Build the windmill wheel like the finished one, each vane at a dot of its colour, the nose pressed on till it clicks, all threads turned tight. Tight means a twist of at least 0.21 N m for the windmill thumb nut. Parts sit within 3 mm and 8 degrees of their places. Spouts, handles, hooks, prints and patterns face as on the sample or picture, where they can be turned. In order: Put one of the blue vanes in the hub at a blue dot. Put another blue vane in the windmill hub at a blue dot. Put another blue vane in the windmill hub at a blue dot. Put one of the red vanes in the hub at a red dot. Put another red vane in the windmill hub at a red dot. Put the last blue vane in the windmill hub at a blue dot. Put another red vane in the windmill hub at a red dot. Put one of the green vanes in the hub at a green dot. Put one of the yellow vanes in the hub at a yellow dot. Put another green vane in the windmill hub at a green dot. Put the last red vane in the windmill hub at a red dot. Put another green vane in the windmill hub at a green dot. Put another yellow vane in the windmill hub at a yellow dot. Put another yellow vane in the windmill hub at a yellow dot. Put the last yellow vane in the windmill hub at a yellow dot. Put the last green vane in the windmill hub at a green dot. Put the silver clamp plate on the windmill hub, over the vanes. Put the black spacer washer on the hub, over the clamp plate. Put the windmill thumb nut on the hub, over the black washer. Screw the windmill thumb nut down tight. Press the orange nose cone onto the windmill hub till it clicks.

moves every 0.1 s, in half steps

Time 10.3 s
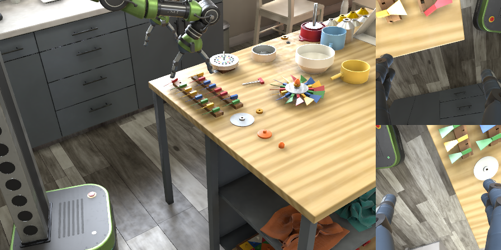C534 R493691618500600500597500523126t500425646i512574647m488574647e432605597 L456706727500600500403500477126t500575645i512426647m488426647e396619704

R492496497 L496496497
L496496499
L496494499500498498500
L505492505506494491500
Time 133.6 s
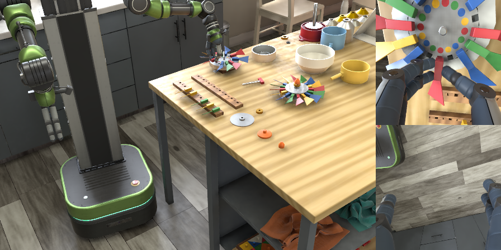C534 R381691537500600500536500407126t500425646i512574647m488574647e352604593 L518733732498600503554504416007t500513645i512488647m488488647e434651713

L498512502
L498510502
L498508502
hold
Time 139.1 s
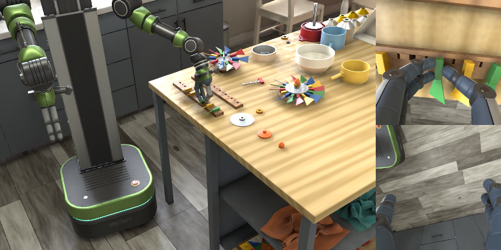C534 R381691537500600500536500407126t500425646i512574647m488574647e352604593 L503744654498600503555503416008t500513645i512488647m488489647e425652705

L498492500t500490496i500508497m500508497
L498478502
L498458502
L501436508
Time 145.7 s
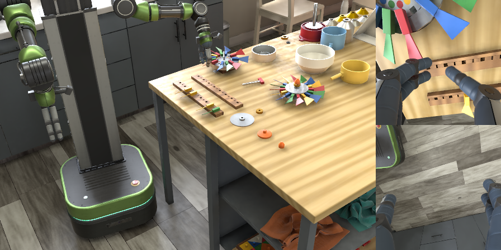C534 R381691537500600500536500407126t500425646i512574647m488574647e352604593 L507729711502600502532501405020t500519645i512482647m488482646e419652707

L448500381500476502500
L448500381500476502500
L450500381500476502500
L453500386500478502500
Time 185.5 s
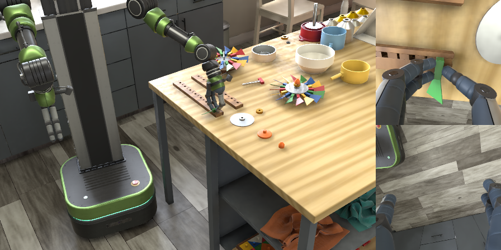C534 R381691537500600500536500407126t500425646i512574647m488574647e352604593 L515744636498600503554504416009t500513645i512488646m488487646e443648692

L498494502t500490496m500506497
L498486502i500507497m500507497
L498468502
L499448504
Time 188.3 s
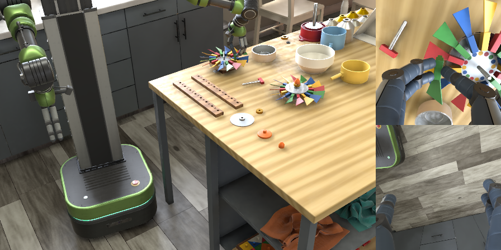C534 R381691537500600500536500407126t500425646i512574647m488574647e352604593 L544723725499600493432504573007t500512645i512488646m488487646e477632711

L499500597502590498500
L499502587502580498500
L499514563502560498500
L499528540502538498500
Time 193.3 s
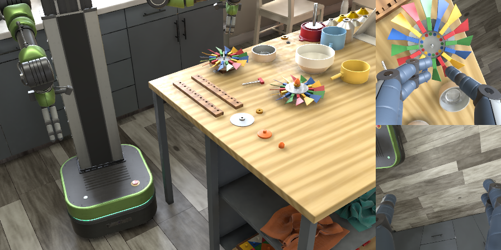C534 R381691537500600500536500407126t500425646i512574647m488574647e352604593 L535700742485599506505494600020t500519645i512482647m488482647e456645711

L440386471510540522500
L447392476509534518500
L462414485506524513500
L477440492503514509500
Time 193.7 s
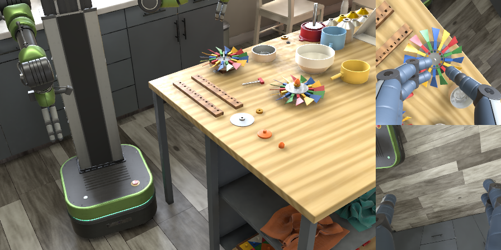C534 R381691537500600500536500407126t500425646i512574647m488574647e352604593 L526681738478596516527491596020t500519645i512482647m488482647e449647709

L489468496
L496486499502502502500
hold
hold
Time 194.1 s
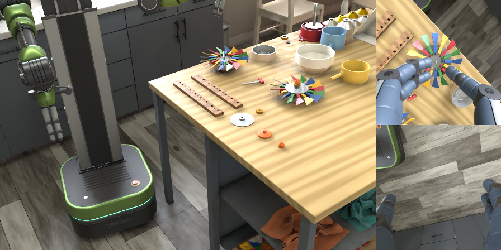C534 R381691537500600500536500407126t500425646i512574647m488574647e352604593 L525677737476596517530491595020t500519645i512482647m488482647e449647708

hold
Li500499500
Lt500508503i500492503m500492503
Lt500526505i500474505m500474505
Lt500543503i500460503m500460503
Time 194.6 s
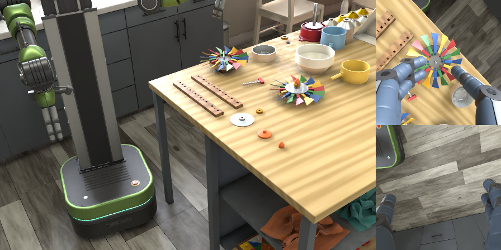C534 R381691537500600500536500407126t500425646i512574647m488574647e352604593 L525677737476595517530490595052t500535650i512466651m488466651e449647708

Lt500544498i500454497m500454497
Lt500532495i500467495m500467495
hold
hold
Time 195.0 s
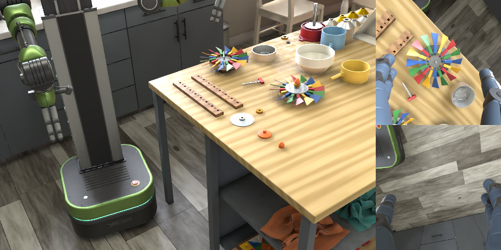C534 R381691537500600500536500407126t500425646i512574647m488574647e352604593 L525677737476595517530490595126t500575646i512427647m488427647e449647708

Li500498499
hold
R495506503e500504498 L498506502e502508500
R495518503e500516498 L498520502e502522500
R495536503e503530496 L496536501e502538500
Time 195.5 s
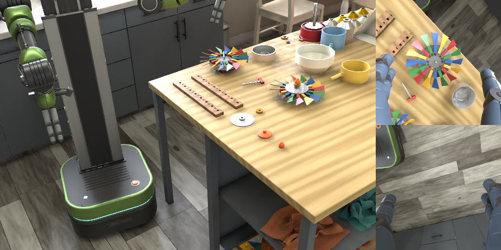C534 R381693537500600500536500407126t500425646i512574647m488574647e352605593 L525680737476595517530490595126t500575646i512426647m488426647e449648708

R497550504e506524489 L496552501e500548500
R497562504e509518483 L496560501e498552500
R497560504e506526487 L498560502e500554500
R495556503e503542494 L498558502e500554500
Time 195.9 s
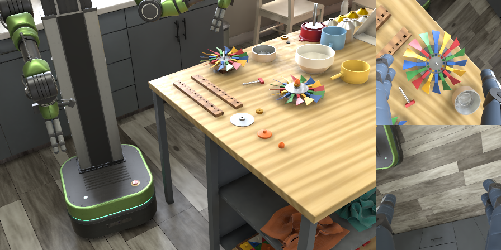C534 R381704537500600500536500407126t500425646i512574647m488574647e353609591 L524690737476595517530490595126t500575646i512426647m488426647e449657708

R495554503e500554500 L498554502e502554500
R495554503e500554500 L498554502e500554500
R495554503e500556500 L498554502e502554498
R497552504e500556500 L498554500e502554498
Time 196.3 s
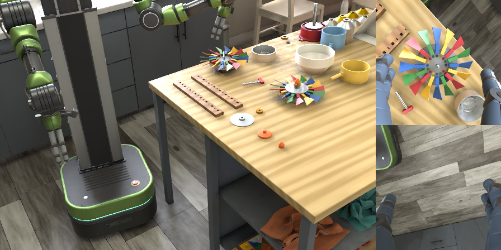C534 R381714537500600500536500407126t500425646i512574647m488574647e353619591 L524700737476595517530490595126t500575646i512426647m488426647e449667708

R497546504e497570508 L498548500e502554498
R497534504e493582517 L498534502e504546499
Re493560515 L498516502
hold
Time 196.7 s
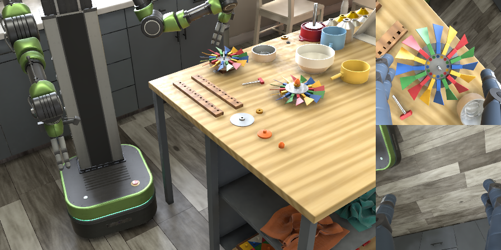C534 R381720537500600500536500407126t500425646i512574647m488574647e352632593 L525706737476595517530490595126t500575646i512426647m488426647e449676708

L496500501
hold
hold
hold
L499498496t500496500i500504500m500504500
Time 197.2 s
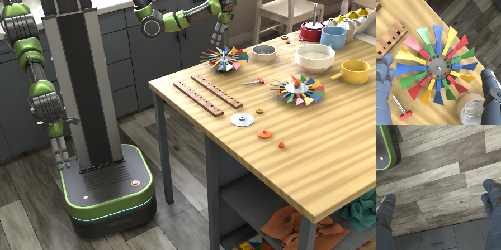C534 R381720537500600500536500407126t500425646i512574647m488574647e352632593 L524706737476595517530490595126t500575646i512426647m488426647e449676708

L500498488498504500500t500488500i500512500m500512500
L502498468498510498500i500511500
L506498444497516495500t500490499i500510499m500510499
L509498416495522495500t500490499i500510499m500510499
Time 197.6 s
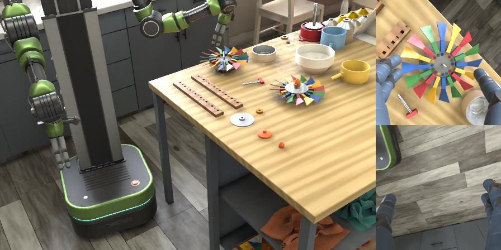C534 R381720537500600500536500407126t500425646i512574647m488574647e352632593 L525706732478596518534491593107t500563646i512439647m488439647e448676707

L513498395495526495500t500490500i500511500m500511500
L513500380493530495500t500489500i500512500m500512500
L514500377493532493500t500488499i500512497m500512498
L514498375491532492500t500489495i500512493m500512493
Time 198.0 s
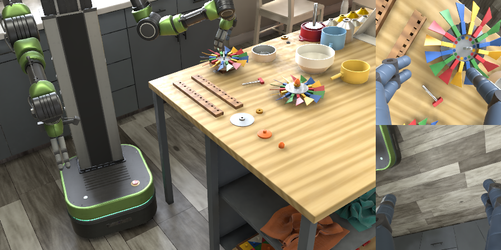C534 R381720537500600500536500407126t500425646i512574647m488574647e352632593 L528706713484597518550492586079t500549646i512453646m488453646e447677702

L516498375491532494500t500488489i500513486m500513487
R495498505 L516498375491532494500t500487485i500512487m500512486
L516498377491532494500t500488489i500511492m500511491
L516498377491532494500t500490494i500504497m500503496
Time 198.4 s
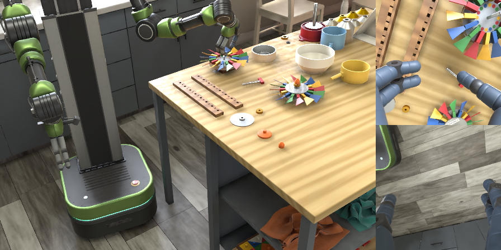C534 R381720537500600500536500407126t500425646i512574647m488574647e352633593 L532706690491598516565494575046t500533632i512470632m488470632e447676697

L516498377491532496500t500497498i500502499m500503499
L516498377491534496500t500499499i500501499m500501499
L516498375489534496500t500497498i500504499m500504499
L516504377489532496500t500498500i500502500m500502500
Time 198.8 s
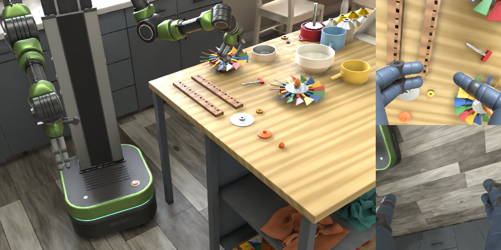C534 R381720537500600500536500407126t500425646i512574647m488574647e352633593 L535706668496599512579496561039t500528629i512473631m488473630e450674691

L516516377488532498500t500495498i500503499m500503499
L516542377490532498500t500500501i500501500m500500501
L516568377490532498500i500500501
L516590377490532498500i500499500
